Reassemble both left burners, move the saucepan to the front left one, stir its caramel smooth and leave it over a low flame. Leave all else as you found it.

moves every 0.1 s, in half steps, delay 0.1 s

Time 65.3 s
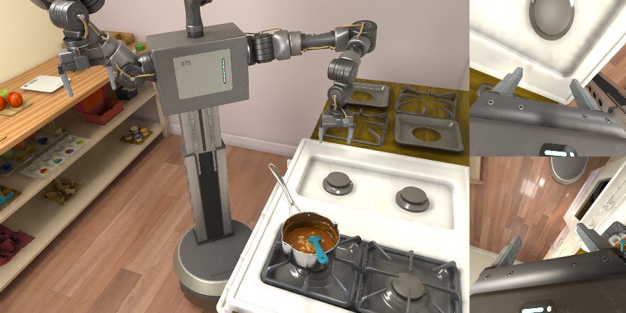C537 R395622500500600500595500532110e358560551 L590716559500600500401500512095e618631604

B449496541
B462496532
B478497518
R501502490 L502502489
hold
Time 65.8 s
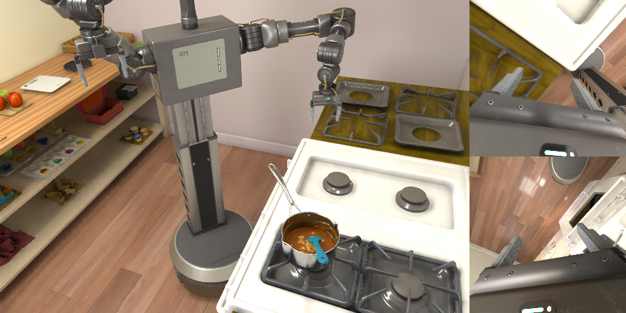C537 R400622514500600500591500542110e358560560 L588715593501600499400501501095e610631645

L504504490
hold
hold
R495498509
hold
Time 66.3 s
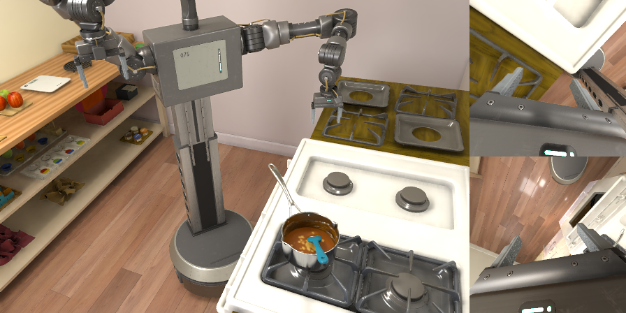C537 R400622513500600500591500541110e358560560 L588716591500600500400500502095e610631644

hold
hold
hold
hold
B500500500
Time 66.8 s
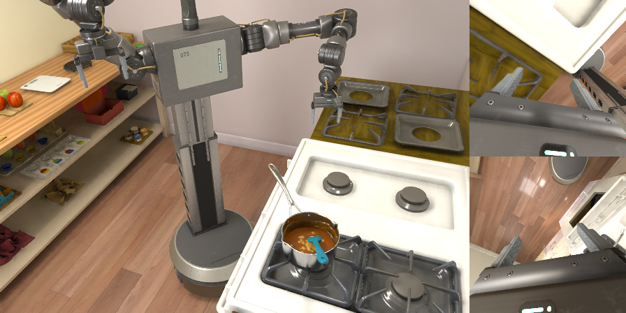C537 R400622513500600500591500541110e357560561 L588716591500600500400500502095e610631644

R493498505
R489498503500498497500
R482498502498498493500
R475500504498496490500
R465500506498494487500e453520525
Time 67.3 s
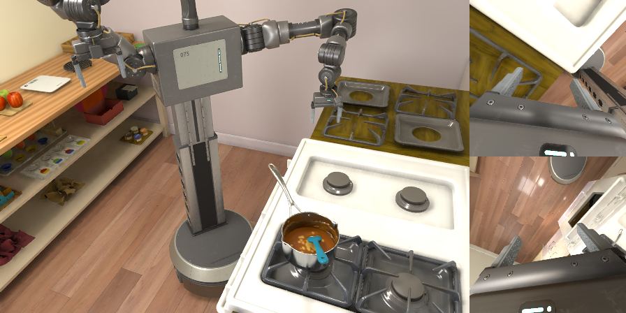C537 R398622513503600500591498542110e355561562 L588716591500600500400500502095e610631644

R458502510498492485500e446524529
R454504515498490482500e435532533
R454508515496486478500e426542533
R454514515496484475500e421552533
R454520515496480472500e419564532
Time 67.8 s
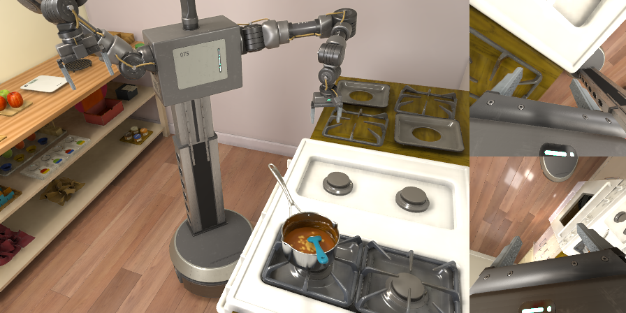C537 R389623516516599498586487549110e341568568 L588716591500600500400500502095e610631644

R458526516494476471500e418574528
R465534517492472468500e417586522
R475538518490468466500e420596516
R487542518489464465500e427606506
R501544514487458464500e437610494
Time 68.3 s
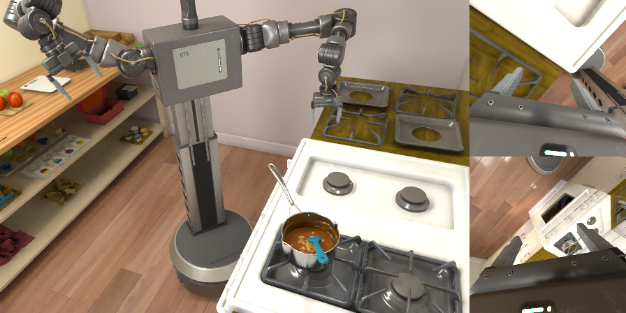C537 R380629520541591499569470566110e321586574 L588716591500600500400500502095e610631644

R516544512486454462500e447614481
R532544510483448463500e457616466
R544538511479446464500
R557534512476442464500
R566526514472440466500e496602431
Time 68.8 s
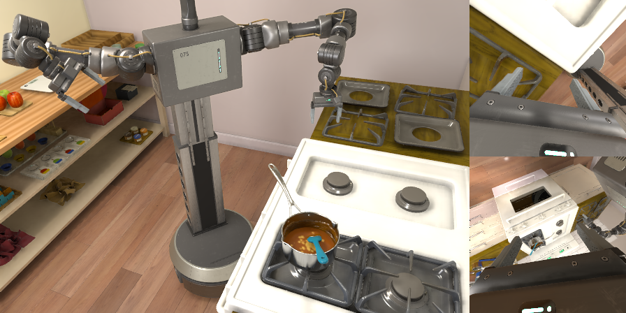C537 R385640523567573510522467592110e309614569 L588716591500600500400500502095e610631644

R574518517470438467500e509590419
R580510519468436470500e522576408
R582506523468434473500e534558407
R583500530466434475500e541546408
R579494535465436476500e547528410
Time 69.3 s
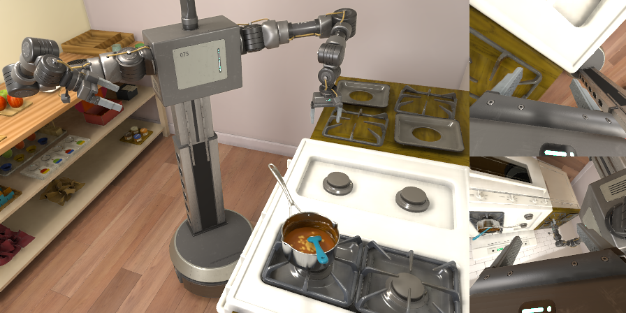C537 R401644527574561529471489595110e312634550 L588716591500600500400500502095e610631644

R574490538464438480500e554506414
R567490540464438483500e559492415
R560490541467442486500e559480427
R554490542468444487500e558472434
R546492539470450491500e557464444
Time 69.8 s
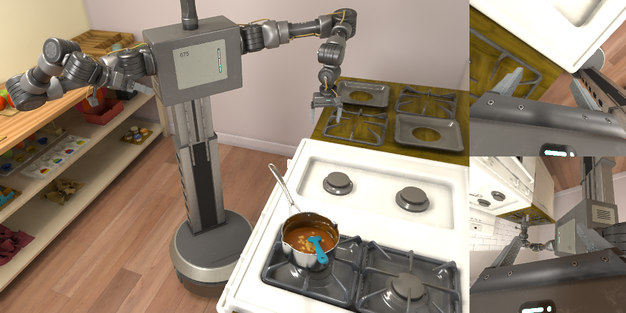C537 R420642537561562549426524562110e325635529 L588716591500600500400500502095e610631644

R538494538471454493500e555460452
R531496534474458495500e551458460
R525498531476464497500e544458470
R520500526480468498500e540460477
R515500522483474498500e530466485
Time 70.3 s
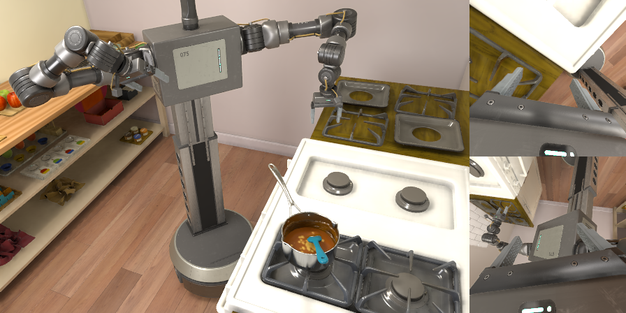C537 R428641545545571553411538526110e338626518 L588716591500600500400500502095e610631644

R511500518487478499500e529468489
R506500514489484500500e522476491
R505500510493490502500e514482494
R502500504497494500500
hold
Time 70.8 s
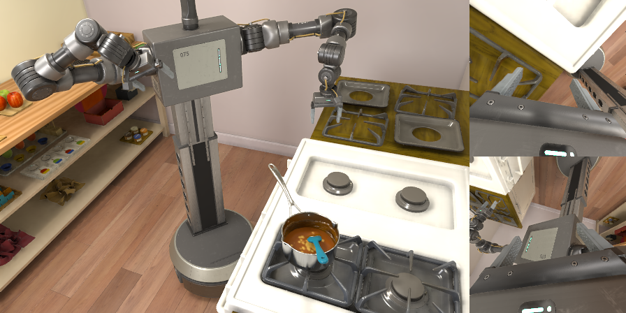C537 R430641549537576553408539508110e344619515 L588716591500600500400500502095e610631644

hold
hold
R512506492494500500460 L509496508497492500460
R530512482490498499460 L521494516494484500460e499494540
R555520466482494499460 L534488528490474502460
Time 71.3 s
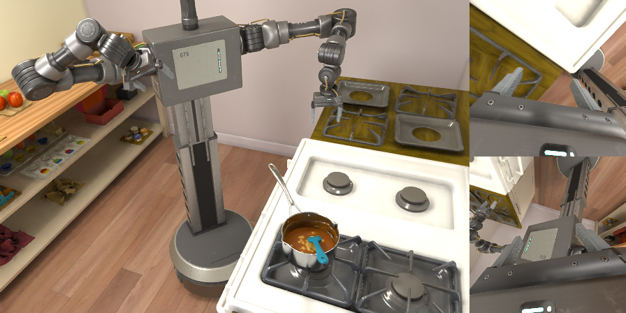C537 R431642547537577552408540507098e345618514 L589715592500600499400500499094e610631645

R574528454476492500460 L544486535489466503460
R590534444470490500473e589454468 L549486542486460503460
R595538441469490499500e586444481 L551486542486460503461
R598538438467490497500e586442486 L547486543487460502500
R595538438466490496500e591456486 L542486544487460502500
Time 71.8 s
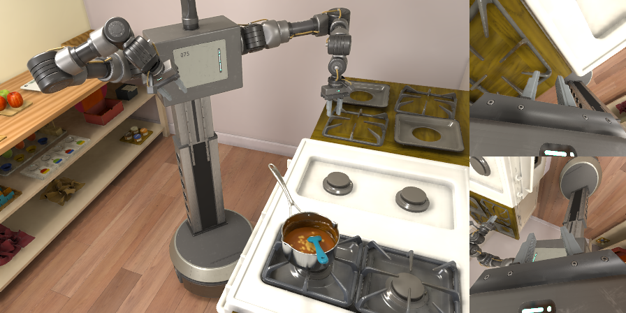C537 R450649536534586538409540492050e363610507 L599712600500599489404496471026e608635664

R582534443470492497500e580462492 L534488537487464502500
R570528450474494498500e566466499 L528492531490470502500
R563524455477494498500e561474499 L525492529492474500500e481516548
R572526452476492497500e572482495 L527492533490472502500e477512555
R584532444470492497500 L530492541487466502500e470512565
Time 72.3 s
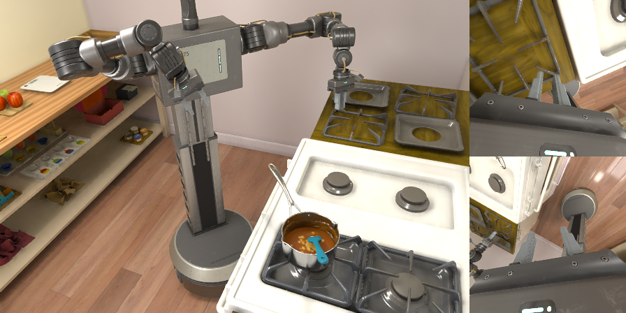C537 R467656524533592522410538478050e381601506 L606710608502598481415491449019e603642680

R595536438467492497500 L536492547487460502500e466508569
R599536436466490496500 L536494549487458502500e462502568
R601536435467490497500 L535496551486460503500e459492568
R599536433467490497500 L530494550485460502500e455486570
R599536433467490497500e560502506 L526496551485460502500e453478566
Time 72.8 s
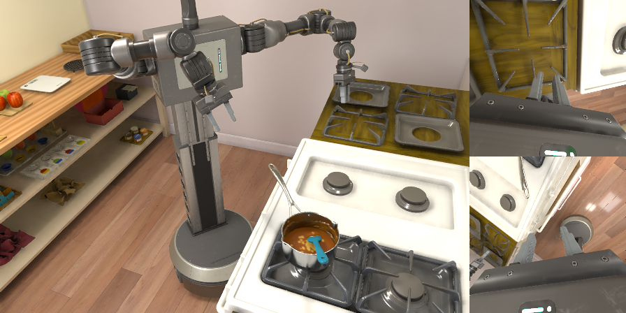C537 R491665509534594500414531460050e403599505 L615708620508595471437482424019e595643696

R598536435466490496500e594514513 L523496551487460502500e453480560
R598534435464490497500 L524498554487460502500
R599534436466490499500 L524498554486460501500
R601534435467490497500 L522504556485458502500
R602532436466490496500 L519504556486460503500
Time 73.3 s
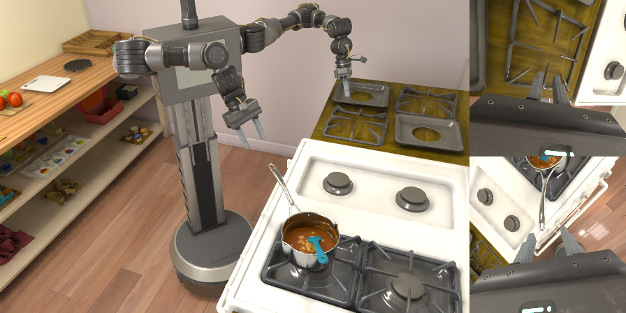C537 R514673493536591479418520446050e426602508 L621708632518592464465472410019e584640710

R601532435466490496500 L515504557486460503500
R599532436466490496500 L514504559486460503500
R594530439467490497500 L511504559486460503500e447520541
R588528442470490497500 L513506560487460502500
R572522454476492497500 L510508560487460502500
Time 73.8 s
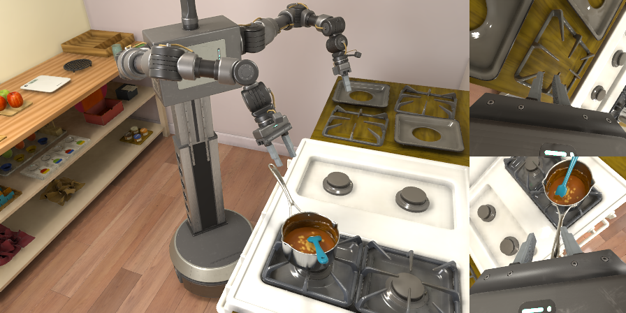C537 R537681478540582459424506435050e448611515 L625709646527588461497461408019e571642721

R551514468481496497500 L507510563486460501500
R528508482 L503510565485460502500
L500512565485460502500
L499512567486460503500e442528525
L499514567487460502500e442530522
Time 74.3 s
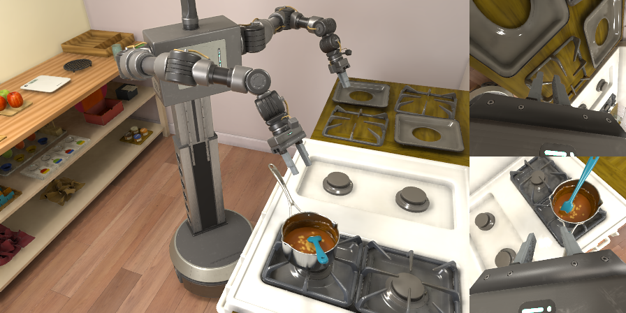C537 R546684473543577452426500433050e458618521 L627712661539584462527450418019e557647729

L497516568487460502500e441528520
L497518568486458503500e440528518
L493518570486458503500e436530517
L490520570486460503500e441486520
L487522570487460502500e460408520
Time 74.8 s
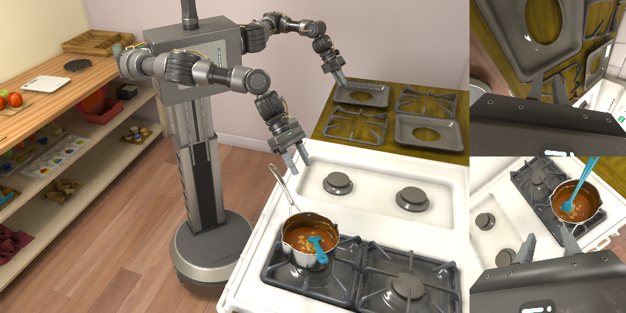C537 R546684473543577452426500433050e458618521 L626715678549581468554443438019e543654734

L486522574487460502500e481362512
L483522574487460502500e493372502
R500500497500498500500 L483522572487462502500e500410494
L486520560489468500500e500446494
L491514546492476500500e501468496
